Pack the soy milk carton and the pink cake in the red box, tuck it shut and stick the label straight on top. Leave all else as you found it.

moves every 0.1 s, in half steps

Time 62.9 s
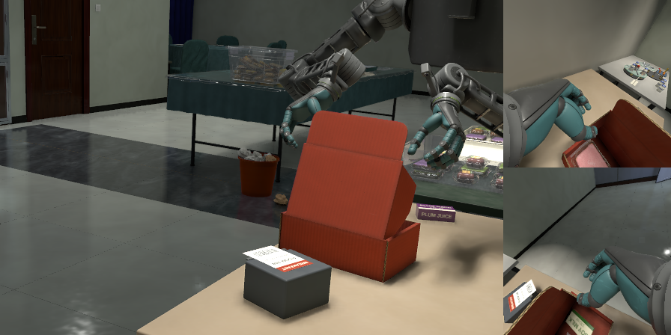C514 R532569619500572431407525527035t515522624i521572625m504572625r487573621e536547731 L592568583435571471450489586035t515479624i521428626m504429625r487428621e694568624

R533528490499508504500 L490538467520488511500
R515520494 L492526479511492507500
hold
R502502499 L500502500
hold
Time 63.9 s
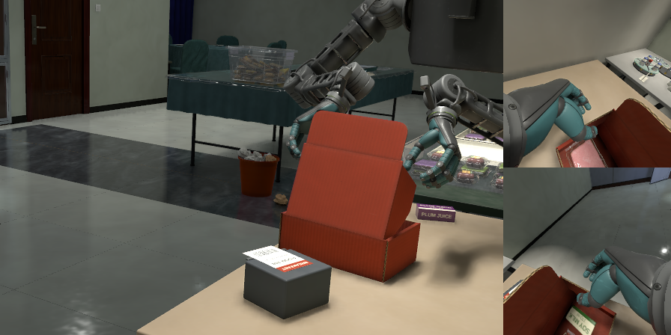C514 R536577616496572431408524531035t515522624i521572625m504572625r487572621e541551728 L590578578433570473444477580035t515479624i521428626m504429625r487428621e692569627

R499532482t500505500i500495500m500496500r500495500e505506488 L485534492502496501500t500495501i500506500m500505500r500505500
R498526480e502502487 L483528492
R499520482t500505500m500496500 L481522493t500495500i500506500m500505500
R499514490t500504500i500495500m500496500r500496500 L486512496t500494500i500506500m500505500r500505500
R501506496t500504500m500496500r500496500 Lt500494500i500506500m500505500r500505500
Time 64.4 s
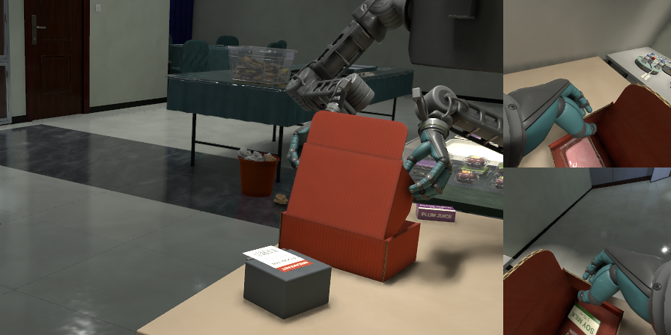C514 R536583612496572431408525531023t516528624i521566625m504567625r487566621e542552725 L586583576434570473443476579021t515472625i521436626m504435626r487434621e689569628

Rt499504500i500495500m500496500r500496500 Li500506500m500505500
Rt499504500i500495500m500495500r500496500 Lt500495500i500506500m500506500r500505500
Rt500504500i500495500m500496500r500496500 Lt500495500i500506500m500505500r500505500
Rt500504500i500495500m500495500r500496500 Lt499494500i500506500m500506500r500505500
Rt500505500i500495500m500495500r500495500 Lt499494500i500507500m500506500r500505500
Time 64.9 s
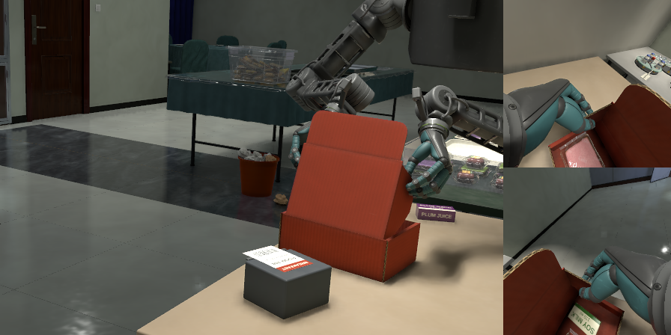C514 R536583612496572431408524531012t515533624i521560626m504561625r487561621e542552725 L586583576434570473443477579007t515465625i521444626m504442626r487441621e689569628

Rt500504500i500500499m500495500r500495500 Lt500494499i500501499m500501499r500505500
R500500500t500505500i500501500m500501500r500495500 Lt500494499m500500499r500505500
R500500500499502498500t500505500r500495500 L498502501501498502500t501491497i499509497m500504498r500509500e502498493
R502500499497508497500t500505500r501500500 L499502502503492503500t503478491i498518494m501509497r501503499e498496486
R504500499496516493500t500502500i500499500m500499500r500499500 L499502502504484507500t505465481i497526489m501513495r501507497e491496484
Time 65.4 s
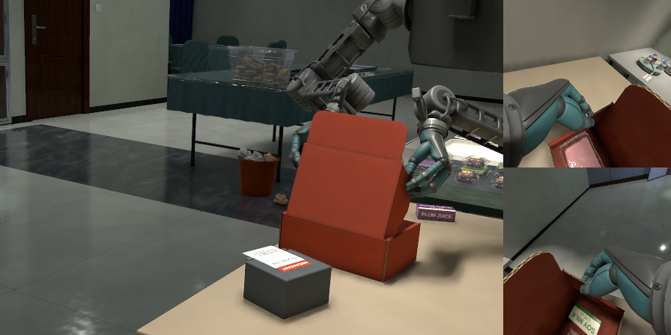C514 R536583612494571430410526534005t515540625i521560626m504561625r487557622e543552725 L586584576434569471440475576000t515461625i521448626m504446625r487447622e689568626

R504500499493522492500t501514494i500491497m500494498r501496499 L499500502507478508500t505462478i498524488r502508496
R504502499493522492500t503527486i499483493m500490496r501495498 L497500503507478508500t505462478r501506497
R504502499496520493500t505536479i499480490m501489495r501492497 L495500504507480508500t506462479
R503500497496516493500i499484492 L497500503507484508500i498521489r501507497
R505500496494510493500 L497500503507490508500r501507497
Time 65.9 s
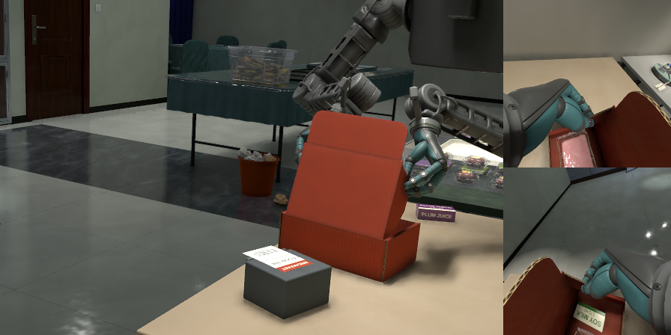C514 R537583612488569429418533546000t514541624i519553623m505557624r487557622e547556721 L585584577435567463431469565000t514462624i521450625m504447625r487446622e683569629

R503500497494506495500t506535480 L497500503504496507500
R503500497496502495500i497486494 L497500503502500508500
R503498495496498495500 L494500502504502507500
R503498497497494497500 L494498502504506505500e508498493
R504500499496492499500i497484492 L495500504501508504500
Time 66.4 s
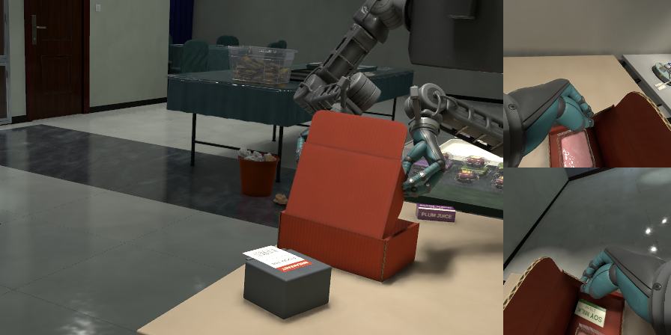C514 R537583611489568427419536546000t516542624i523554624m505557625r487557622e548556721 L584584578433565464431465564000t514462624i521449626m504446625r487446622e683569629

R509508502492494500500 L500506508495504506500
R511514509488496503500 L506512515492502507500
R511516516488490508500 L509516518487504504500
R509518516489484512500e487492548 L513520515484508501500
R505522517487480514500e488492551 L512524513479508500500
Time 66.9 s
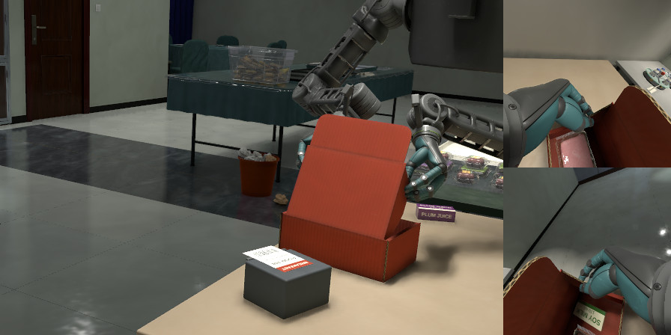C514 R539586614489562422414534539000t518541624i528553624m505557624r487556622e547556728 L586586580432561459433472569000t515461624i521448626m504447625r487447622e688569630

R508524519486480517500e502500556 L515526514477508500500e539504513
R510528520484482517500i492483492r501493497e518508559 L517530516475508501500e538504516
R510528520486482515500e524510553 L516530518477508500500
R506520513490488509500e517506537 L510522512485506500500
R502510508 Lr501507497
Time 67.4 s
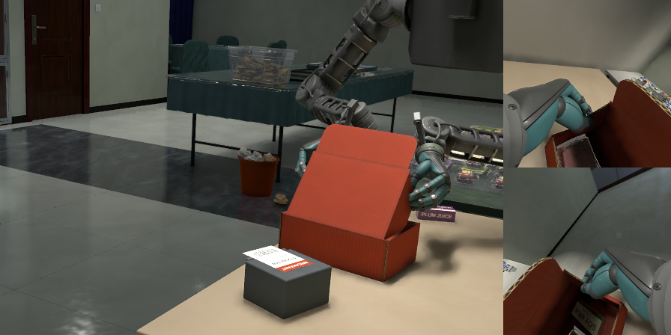C514 R540591618491552415406523524000t515542624i519555624m505557625r488556622e550558740 L589592583430552451437487577000t515461624i521448626m504447625r487448622e696570632

Rt506535480i500483492m500490495
hold
Rt505527486i502487494m500492496r501496498
Rt502510496i503495498m500497499r500499500
Rt500499500i501501500m500501500r500501500
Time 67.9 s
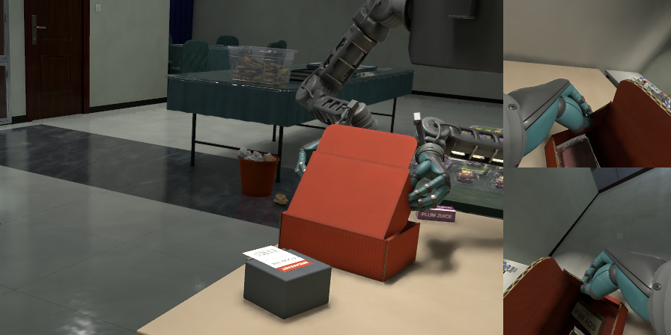C514 R540591618491552415406523524001t515540624i520555624m504557624r488556622e551558740 L589592583429552451437486577000t515461624i521449626m504447625r487448622e697570632

Rt500497500i499503500m500504500r500504500
Rt500496500i499505500m500506500r500505500
Rt500480500i500519501m500517501r500516500
Rt500469500i501532501m500525501r500527500
Rt500464500i501536501m500528501r500534500
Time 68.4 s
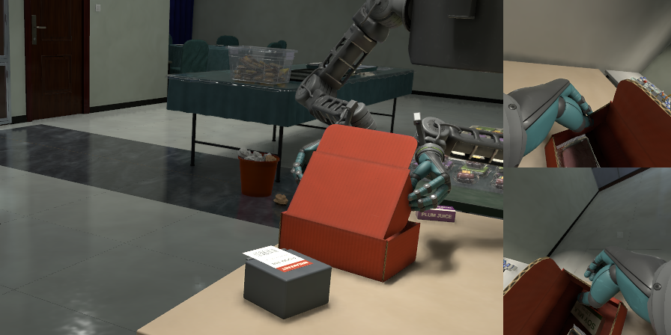C514 R540591618493552415406524523035t515523624i519573625m504573625r488571622e550557740 L589592583429552451437487577000t515461624i521449626m504447625r487448622e697570632

Ri502522500m500520500
Rm500513500
hold
Lm500510494r502507496
hold
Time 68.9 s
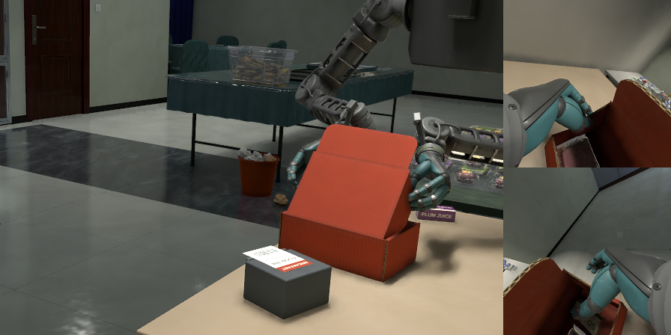C514 R540591618493552415406524523082t515498624i521595625m504595626r488596622e550557740 L589592583429552451437487577000t515461624i521449626m504448625r487448621e697570632

hold
R501500504
R507492517e511504517
R514484533e521506536 Li498521490m502509495r501506497
R520476546e514498546
R515472552502498499500e497486547
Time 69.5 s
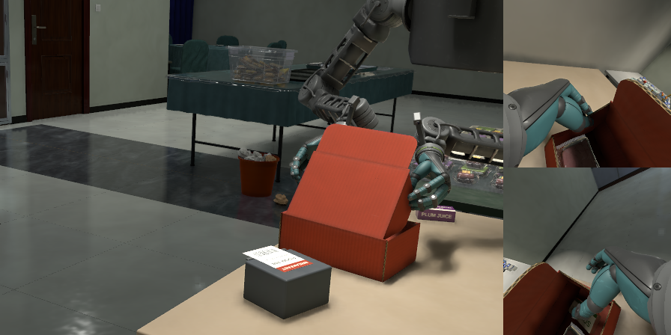C514 R543588624493552415406524523082t515498624i521595625m504595626r488596622e553558746 L589592583429552451437487577000t515461624i521449626m504448625r488448621e697570632

R489472541506494498500
R457474525512492497500
R423474506515488494500 L500502500
R402476493519484492500
R399480482519482492500e437446485
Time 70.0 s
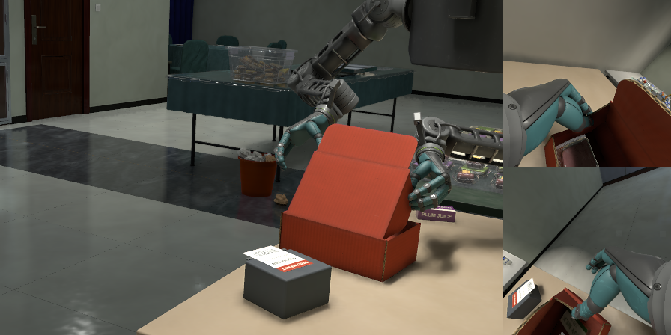C514 R530582629502561421405526517082t515498624i521595625m504595626r488596622e543548752 L589592583429552451437487577000t515461624i521449626m505448625r488448621e697570632

R410482472518482491500e444454473
R430488460516480489500e457468461
R450492450513478488500
R468496434513474488500
R484498417513472486500
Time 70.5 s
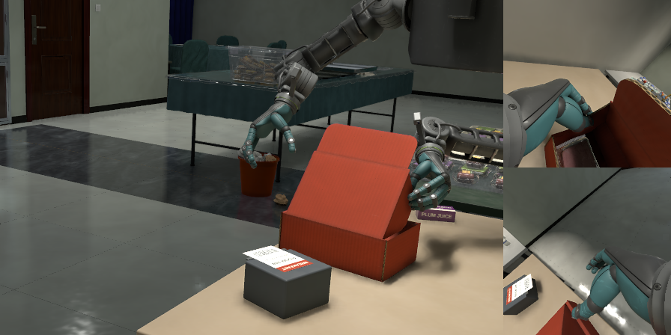C514 R514580618523570432406534503082t515498624i521595625m504595626r488596622e532541740 L589592583429552451437487577000t515461624i521449626m505448625r488448621e697570632

R502502401509470483500
R517508395507468481500
R529514400506466479500
R533518407506468479500
R536524418506468477500
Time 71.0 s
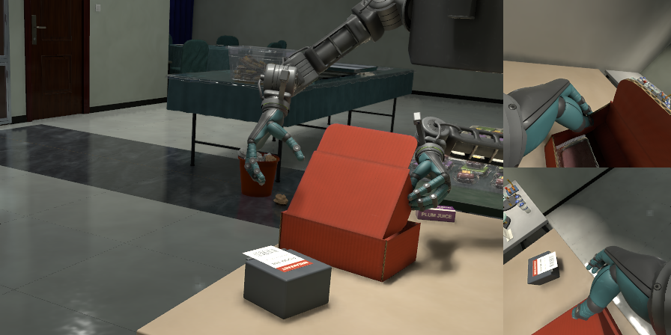C514 R520582593553567448416550480082t515498624i521595625m504595626r488596622e533541713 L589592583429552451437487577000t515461624i521449626m505448625r488448621e697570632

R539530428506470477500
R545536441505470476500
R549540448505472474500
R550544458503474474500e535476415
R551542466502478479500e536474423
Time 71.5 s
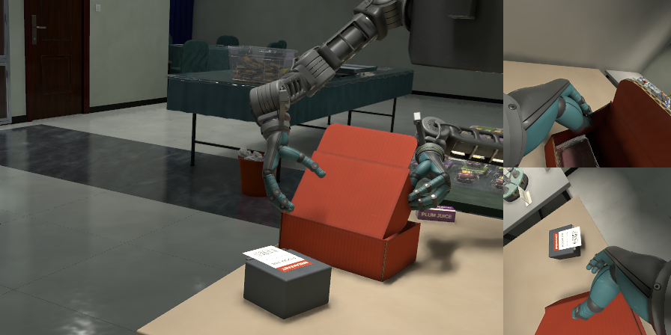C514 R533591578578553468438569462082t515498624i521595625m504595626r488596622e542537688 L589592583429552451437487577000t515461624i521449626m505448625r488448621e697570632

R548540486502486485500
R550536500502492491500
R544532514501496496500
R536524516
R518514511
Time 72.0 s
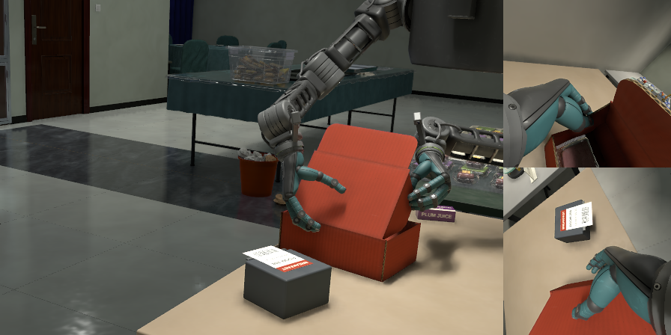C514 R545599578585547475447574458082t515498624i521595625m504595626r488596622e547539685 L589592583429552452437487577000t515461624i521449626m505448625r488448621e697570632

R507506504
hold
hold
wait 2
R499500504499500502500
R500500508499502502500
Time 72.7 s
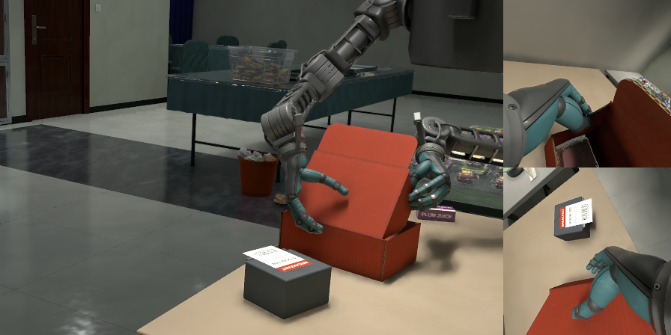C514 R546599578584547475446573458082t515498624i521595625m504595626r488596622e546540686 L589592583429552452437487577000t515461624i521449626m505448625r488448621e697570632

R501502510499502502500 Li498520490m500510494
R502502508499502502500 Lt504471486i499515493m500508496r501505497
R502500506499500502500 Lt501490497i499505498m500503499r500502499
Lt500501500i499499500m501499500r500499500
Lt499503500i498497500m500497500r500497500
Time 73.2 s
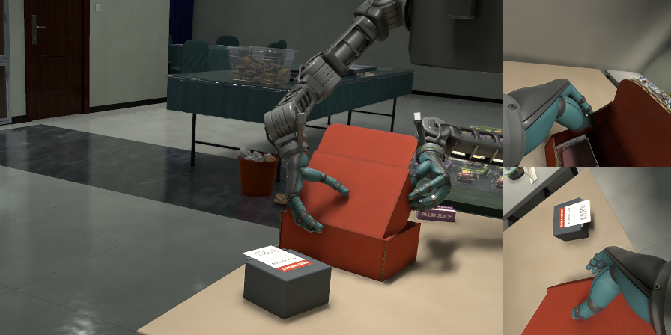C514 R546600580583549473444572458082t515498624i521595625m504595626r488596622e545542690 L589592583429552452437486577000t515462625i522448626m504447625r488448621e697570632

Lt499504500i499494500m500495500r500495500
Lt500516499i500482500m500486500r500488500
Lt500516499i499479498m500483500r500483500
Lt500511500i500486499
Li500495500r500491500
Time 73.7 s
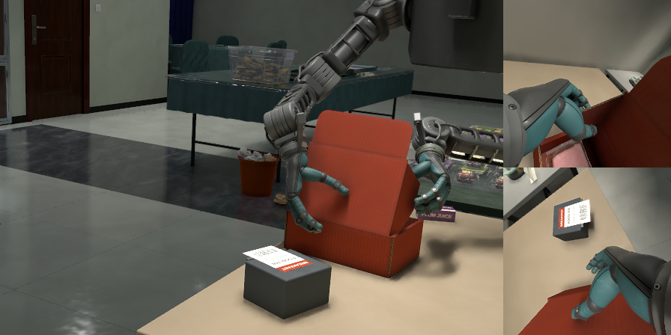C514 R546600580583549473445572458082t515498624i521595625m504595626r488596622e545542690 L589592583429552452437486577031t515477624i521430625m504432625r488433621e697570632

hold
Rt500500501
hold
Rt499501501 L502498501
L514492511
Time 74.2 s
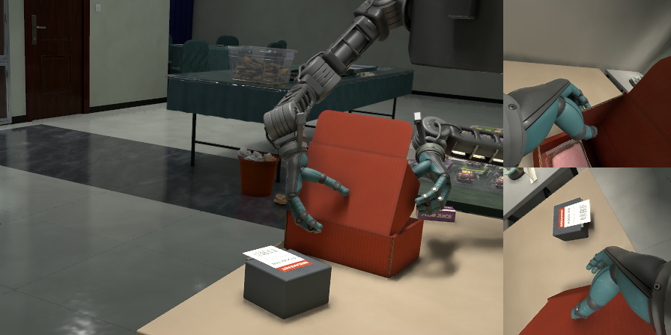C514 R546600580583549473445572458082t515498625i521595625m504595626r488596622e545542690 L590592583429552452438486577036t515479625i521428626m504428625r488428621e697570632

L527484521
Rt500500499 L541476534
L546470543497500497500
L536464550491504490500e531496507
L520462554483508484500e517496501
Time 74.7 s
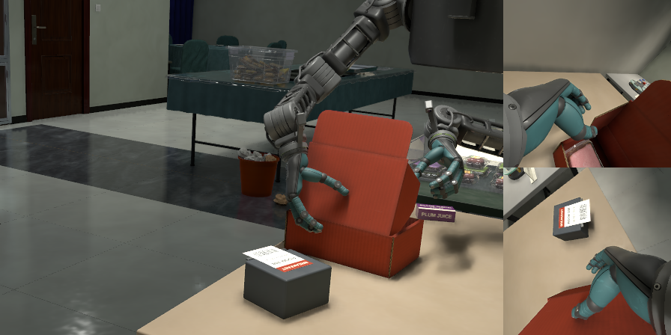C514 R546600580583549473445572458081t515499624i521595625m504595626r488596622e545542690 L599584593431553451439492578036t515479625i521428626m504428625r488428621e705569635

Rt500499500 L505462553477512480500e502500499
L497466553474514476500e494502500
L491466547472514477500e486502496
L487468541472514477500e483500492
L484470536472514477500
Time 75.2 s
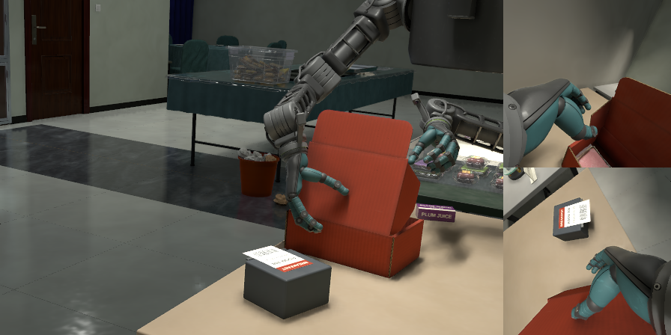C514 R546600580583549473445572458082t515498624i521595625m504595626r488596622e545542690 L598575605436555447450523584036t515479625i521428626m504428625r488428621e704569635

L483470534472514477500
L482472530471514479500
L479472527471516479500
L478472523471516479500
L479472521471514479500
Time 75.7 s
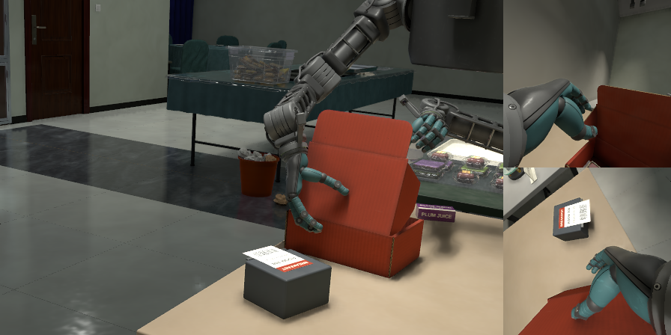C514 R546600580583549473445572458082t515498624i521595625m504595626r488596622e545542690 L593568612439553441466550580036t515479625i521428626m504428625r488428621e700569632

L479474521471514479500e482496476
L477474519470514477500
L475474514470514477500
L472474512471514479500
L472476510471514479500
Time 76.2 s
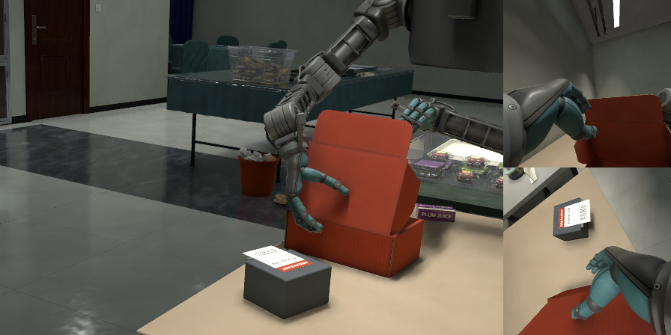C514 R546600580583549473445572458082t515498624i521595625m504595626r488596622e545542690 L586561616442548435490576564036t515479625i521428626m504428625r488428621e695568626

L471478507471512479500
L469478501469512480500
L466478498469512480500
L464482490469510480500
L461486487469510480500e477484463
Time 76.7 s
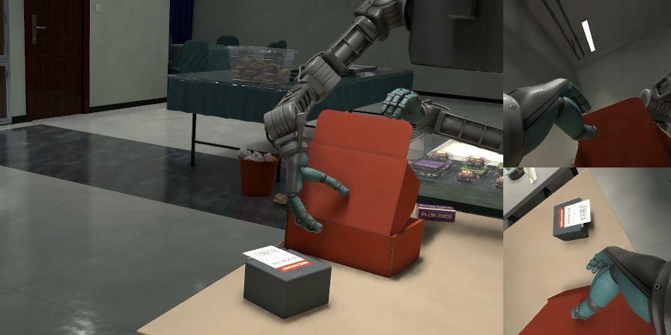C514 R546600580583549473445572458082t515498624i521595625m504595626r488596622e545542690 L579555616443541429509589544036t515479625i521428626m504428625r488428621e690566620

L462496484472508481500
L465504481478506483500
L478508488489504491500
hold
L500500500
hold
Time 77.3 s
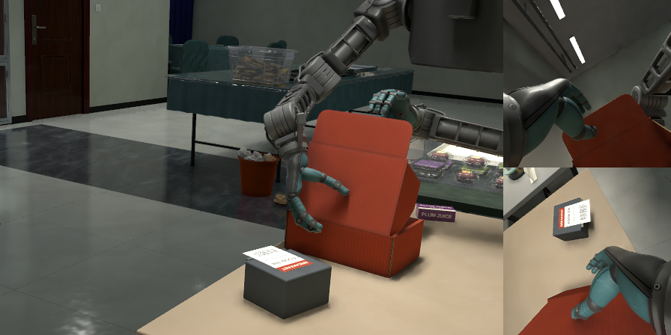C514 R546600580583549473445572458082t516498624i521595625m504595626r488596622e545542690 L572555612444536425521593529036t515479625i521428626m504428625r488428621e687564614

hold
hold
R484492496t500513500i500487500m500489500r500489500 L509504495514496504500
R469482494 L518508491530494510500
R455472495499502502500t500512500i500488500m500489500r500489500 L522508489537492512500
R450466500500506506500t500511500i500488500m500488500r500489500 L524508489537490512500
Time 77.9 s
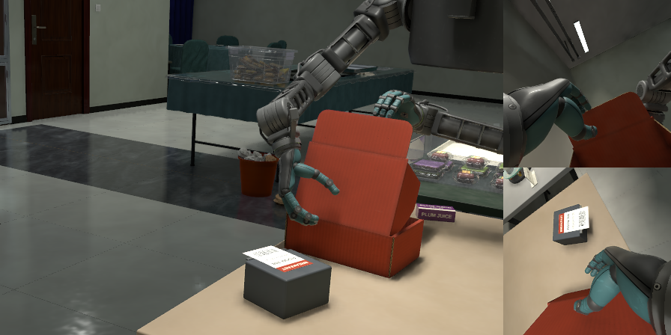C514 R542597579583549473444572458061t516509624i521584625m504586626r488586622e544539688 L574557611444543429516590541036t515479625i521428626m504428625r488428621e689565617

R446458514500514515500t499511500i500489500m500488500r500488500 L524508489537488512500
R445448527498520521500t499510500i500495500m500493500r500490500 L525508486537488514500e510508520
R449448538497524524500t500502500i500496500m500495499 L525510486536486515500e509506518
R456450542497526524500t500502500 L527510484535486513500
R462452549497528524500t501503499i500496499m500497499 L527508484533484513500
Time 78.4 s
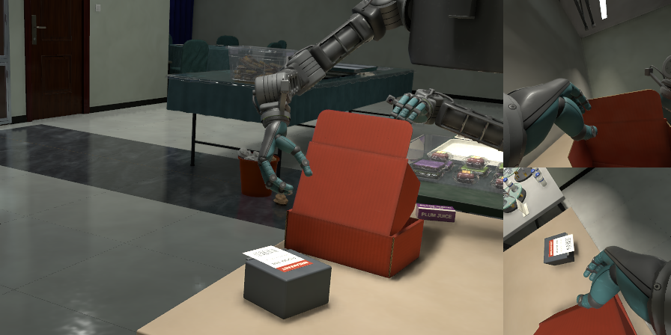C514 R527585586567562459426559468038t515520624i521573625m504573625r488573622e535538702 L581560608445559441499570572036t515479625i521428626m504428625r488428621e692567623

R464454556499528523500t500502500i500499500m500499500e466490577 L528508483533484513500
R466456568502530520500t500506499i500496500m500498500 L528508481534482515500
R471456577504530520500t500499500i500501500m500501500 L527508479534482515500
R477460586503530518500t500499500i500501500m499500500 L527508479532482516500
R484462588505530515500 L529510479532482516500
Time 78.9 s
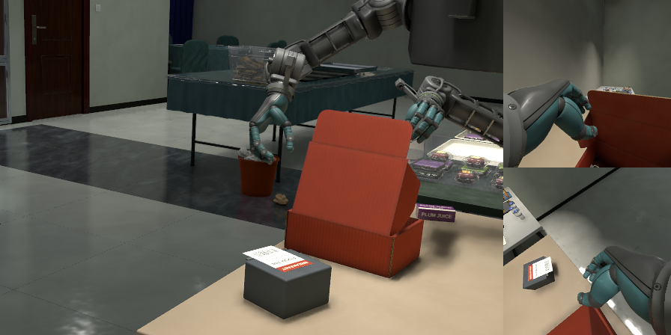C514 R518574601543572446411544488032t515524624i521570625m504572625r488573622e528535723 L588562604445567451481547586036t515479625i521428626m504428625r488428621e695569630

R497470580506530513500 L526510476530480516500e508504519
R509476566505526511500 L524510474530480516500e503504518
R525484551503524510500 L521508471530480516500e499506519
R540488543501522510500 L521510471532480516500
R562496534501522510500 L515510466532480518500
